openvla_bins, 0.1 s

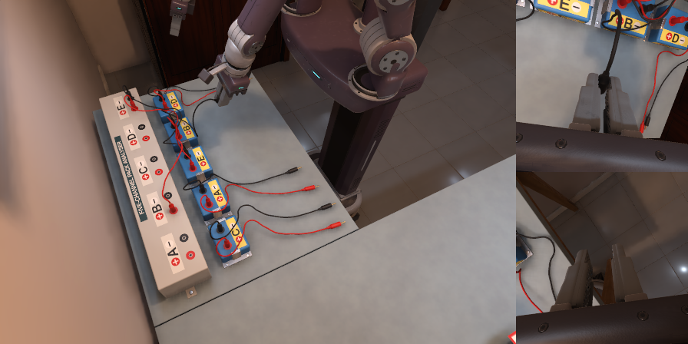R -283 -490 1163, -35 52 78, -3 -84 55, 25. L -97 -198 919, -33 43 84, -45 -85 25, 11. Base. Camera 870, 0 -54 -84

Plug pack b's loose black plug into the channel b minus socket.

128 128 128 128 128 128 67 122 142 117 121 116 129 0 128 128 128
